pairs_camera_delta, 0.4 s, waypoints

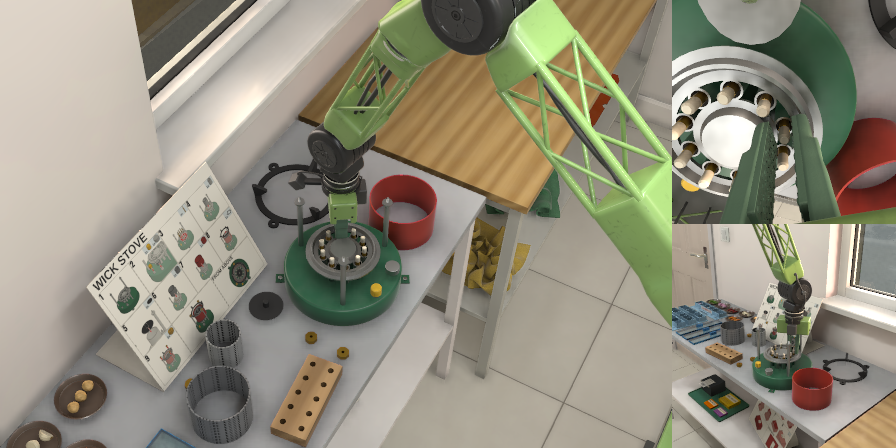R 9 17 1792, 0 66 75, -8 -75 66, 15. Base. Camera 1445, 0 -66 -75

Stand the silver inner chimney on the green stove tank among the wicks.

position x=-3 y=-13 z=-25 rotation rx=+0.0 ry=+1.3 rz=+1.4 grip=+40 | base forward=+0 left=+0 turn_left=+0.0
